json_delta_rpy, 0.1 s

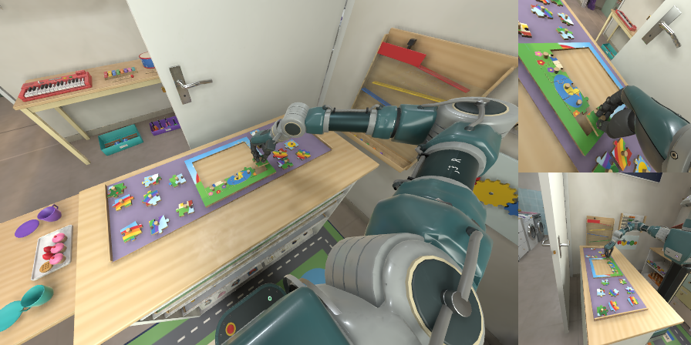R 492 -284 64, -2 1 -100, 91 41 -1, 4, tips 15 38 125, 24 54 126, 7 58 125, -10 41 61, -22 40 55. Base. Camera 116 -45 540, 53 -33 -78, -53 -85 0

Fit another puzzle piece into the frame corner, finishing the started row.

{"arm": {"position": {"x": -1.1, "y": 3.5, "z": -4.3}, "rotation": {"roll": -0.2, "pitch": -0.3, "yaw": 0.5}, "grip": 0.00}}
